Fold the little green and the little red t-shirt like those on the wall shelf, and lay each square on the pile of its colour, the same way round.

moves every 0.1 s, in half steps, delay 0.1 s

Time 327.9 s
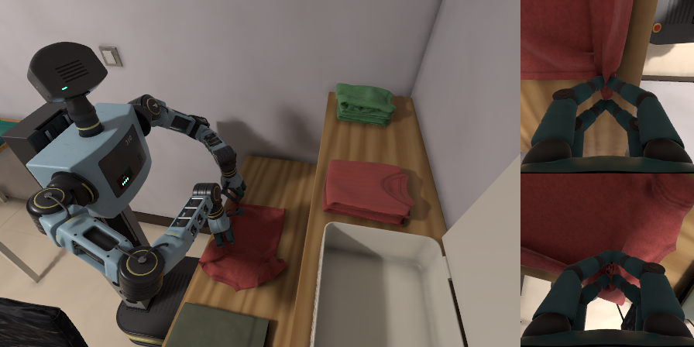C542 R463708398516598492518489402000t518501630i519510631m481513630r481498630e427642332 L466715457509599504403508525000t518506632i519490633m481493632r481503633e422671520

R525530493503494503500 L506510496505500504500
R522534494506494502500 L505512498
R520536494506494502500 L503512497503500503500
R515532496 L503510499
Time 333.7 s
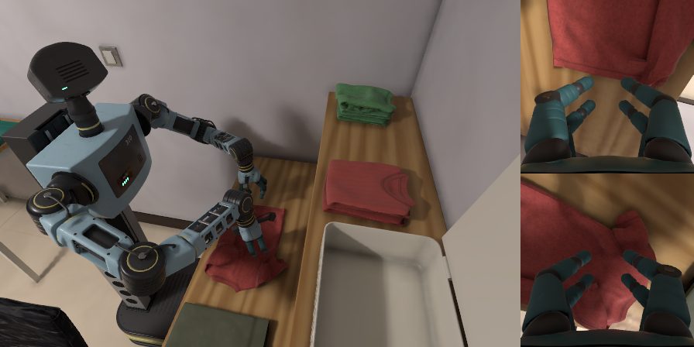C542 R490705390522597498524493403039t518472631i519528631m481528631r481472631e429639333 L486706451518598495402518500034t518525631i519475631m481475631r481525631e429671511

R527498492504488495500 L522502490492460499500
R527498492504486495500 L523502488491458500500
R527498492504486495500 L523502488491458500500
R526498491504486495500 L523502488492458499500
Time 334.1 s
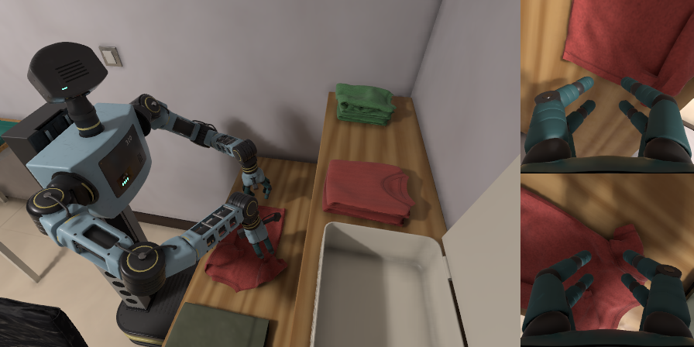C542 R495705389524597502532494405039t518472631i519528631m481528631r481472631e429639333 L490707449519598494404517476034t518525631i519475631m481475631r481525631e430673507

R523498492504488495500 L523502488492458499500
R523498492504488495500 L521502487494460499500
R522498494504488495500 L521504487493462501500
R520498494504488495500 L519504486493464501500
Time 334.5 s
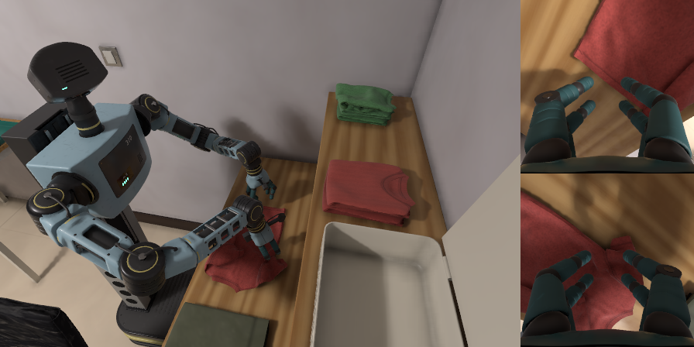C542 R499705387526596506538496408039t518472631i519528631m481528631r481472631e429639333 L495708447520598495413515453034t518525631i519475631m481475631r481525631e431674502

R518500495504488495500 L518506488493462501500
R518502495503488497500 L516508487495460502500
R518504493503488497500 L517510486495458502500
R520504494503488497500 L518512484492456503500
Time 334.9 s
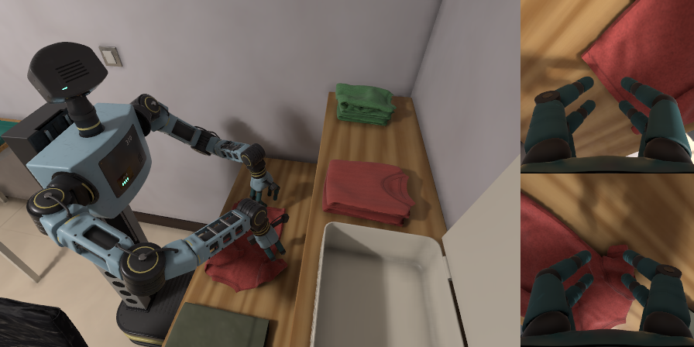C542 R503705387527596511545497411039t518472631i519528631m481528631r481472631e429640334 L498709445519598496426511434034t518525631i519475631m481475631r481525631e432676497

R520506494504486495500 L521512483492454503500e510500467
R518506495506486496500 L519514482492454503500
R518506495506486496500 L519514482492454503500
R516506494503488497500 L519514482492456503500
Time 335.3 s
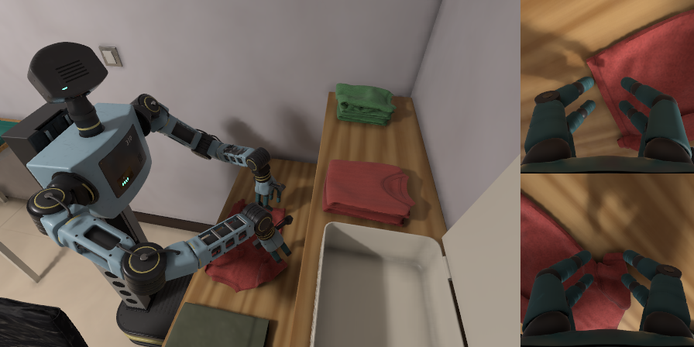C542 R507706386528595516552499414039t518472631i519528631m481528631r481472631e429641334 L502712443518598496446506416034t518525631i519475631m481475631r481525631e434676491

R515506496503488497500 L516512483492460503500
R513506495503490497500 L515512487493464501500
R511506496503492497500 L511510490496470500500
R508504497 L508506491496478500500
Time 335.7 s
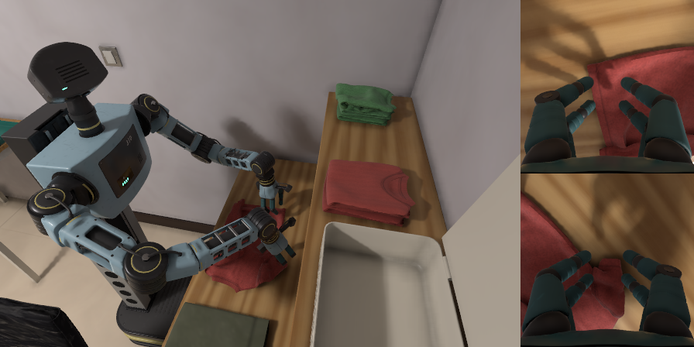C542 R509708385528594519557500418039t518472631i519528631m481528631r481472631e429642335 L505714440517598496466502406034t518525631i519475631m481475631r481525631e434676486

R503502499501496498500 L505504493497484501500
R500500500
hold
hold
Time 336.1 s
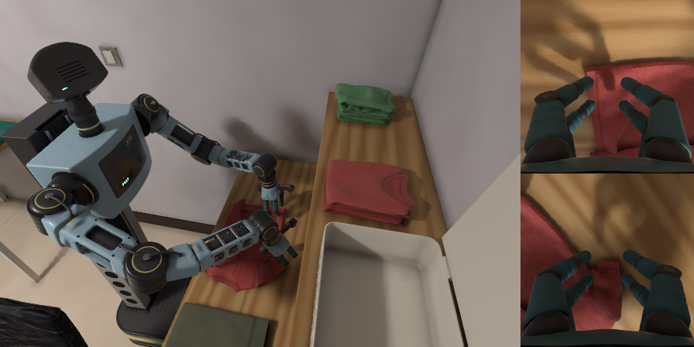C542 R510708385528594520558500419039t518472631i519528631m481528631r481472631e429642336 L505715439517599496472500404034t518525631i519475631m481475631r481525631e435676484

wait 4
L499498502
hold
hold
hold
R497500501t500501500i500499500m500499500r500501500 L500500500t500499500i500501500m500502500r500499500
R499504502t500508498i500489497m500489497r500512497 L505500498m500501500r500499500
R499508502t500504500i500496500m500496500r500504500 L512500497500498500500m500500499r500499500
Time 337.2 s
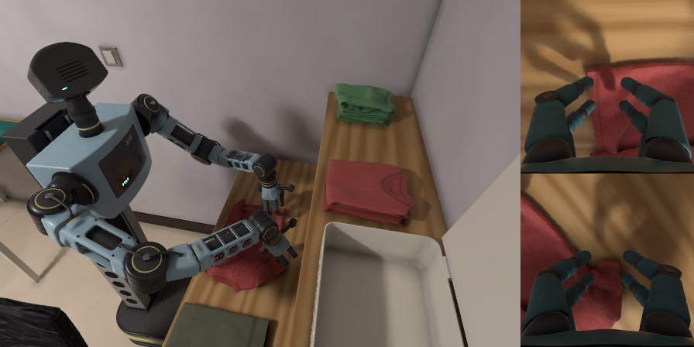C542 R510708385528594520558500419035t518474631i519526631m481526631r481475631e429643336 L506715439517599496472500404033t518524631i519475631m481476631r481524631e435676484

R500510500t500510498i500485496m500485496r500516496 L520500494m500499500r500501500
R502514501t500499501i500502501m500502501r500498501 L525500493498496499500t500501500
R501516503r500496501 L527500492
R501518503 L527502492
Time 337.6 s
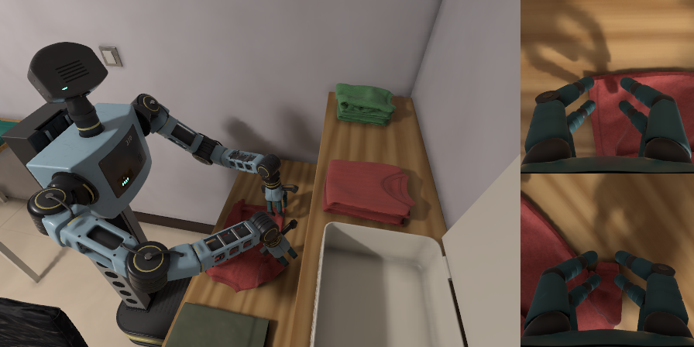C542 R511711385528594520559500419026t518478631i519521630m481521630r481480630e430644337 L510715438516599496474500403033t518525631i519476631m481475631r481525631e437673482

R501518503 L527502492501498498500
R502518501500500500500 L520502494
R499518502 L516502494500498500500r500499500
R499518502 L508506497
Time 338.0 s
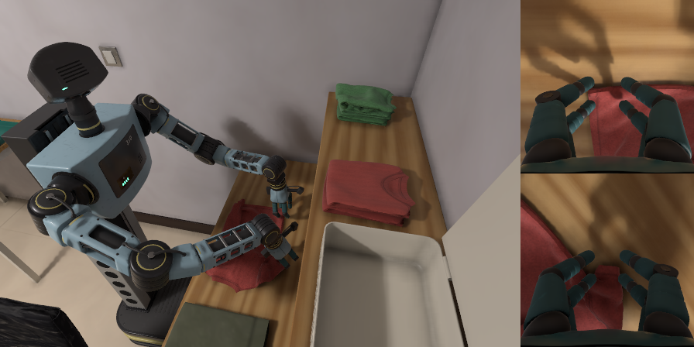C542 R511714385528594520559500419031t518476631i519524631m481524631r481476631e430645339 L514716437516599496475500403033t518525631i519476631m481475631r481525631e440670479

R497518501 L504510500
R497518501 L500514500
R498518499 L500518500
R497514501 L498516499
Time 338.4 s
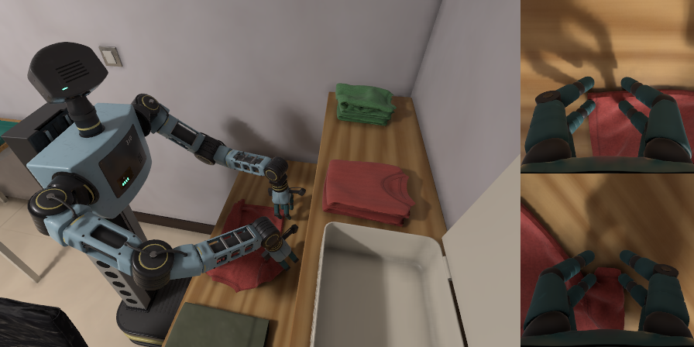C542 R511717385528594520558500419031t518476631i519524631m481524631r481476631e430647340 L515718437516599496475500403033t518525631i519476631m481475631r481524631e440670478

R497510501 L498512499
R497506501 L497506501
L497504501
hold
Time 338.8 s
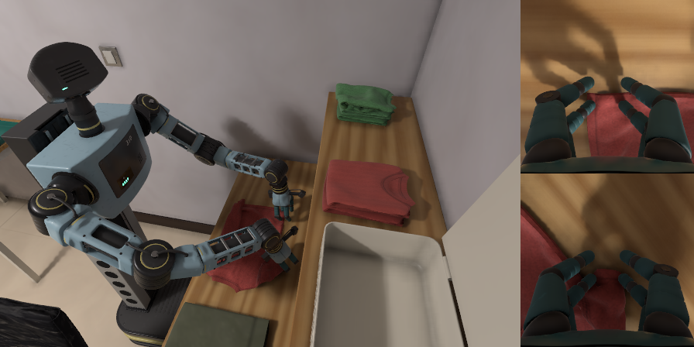C542 R511719385528594520559500419031t518476631i519524631m481524631r481476631e430647341 L515720436516599496475500403033t518525631i519476631m481475631r481524631e440670477

hold
R498500499
R497502501t500506500i500495500m500495500r500505500 Lt500495500i500504500m500505500r500495500
L496500498
Rt500506500r500505500 L497500497t500495500i500504500m500505500
Rt500506500i500495500m500495500r500505500 L495502496t500495500i500504500m500505500r500495500
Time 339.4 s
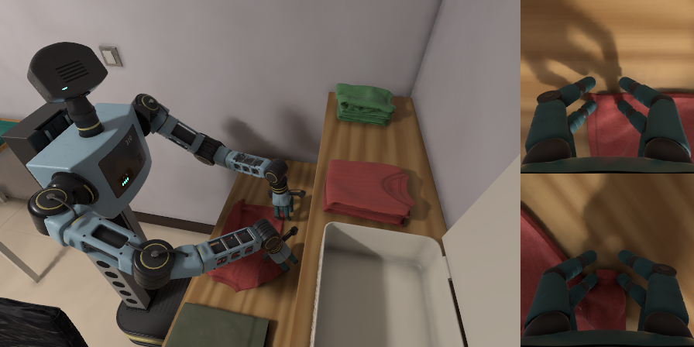C542 R511719386528594520559500419022t518481631i519520631m481520631r481480631e430647341 L515720436516599496475500403026t518521631i519479631m481479631r481521631e440670477

Rt500506500i500496500m500495500r500505500 L497502497t500495500i500504500m500505500r500495500
Rt500506500i500496500r500505500 L497502497t500495500i500504500m500505500r500495500
Rt500506500i500496500m500495500r500505500 L497500497t500495500i500504500m500505500r500495500
Rt500506500i500496500m500495500r500505500 L497500497t500495500i500504500m500505500r500495500
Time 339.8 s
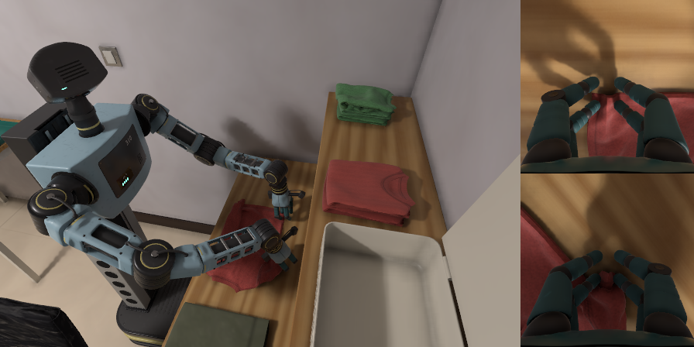C542 R511719386528594520559500419011t518488631i519515631m481515631r481484631e430647341 L515720435516599496475500403015t518515631i519483631m481484631r481516631e440670477

Rt500506500i500496500m500495500r500505500 L497502497t500495500i500504500m500505500r500495500
Rt500506500i500496500m500495500r500506500 L497502497t500495500i500504500m500505500r500495500
Rt500506500i500496500m500495500r500506500 L497502497t500495500i500504500m500504500r500495500
Rt500505499i500496500m500495500r500506499 L497502497t500495500i500504500m500504500r500495500
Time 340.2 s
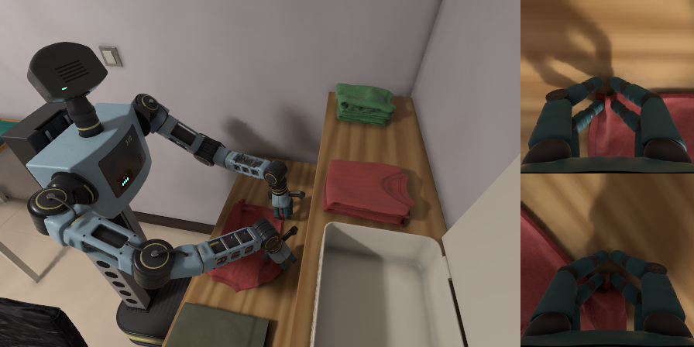C542 R511719386528594520558500419000t518496632i519511631m481510631r481489631e430647341 L515720435516599496475500403005t518509631i519488631m481489631r481512631e440670476

Ri500495500m500495500r500506499 L497502497t500495500i500504500m500505500r500495500
Ri500494500m500495500r500506500 L497502497t500495500i500504500m500505500r500494500
Rt500502499i500493499m500494499r500507499 L497502497t500495500i500504501m500506500r500494500
Ri500492499m500493499r500508499 Li500505500m500501499r500493499
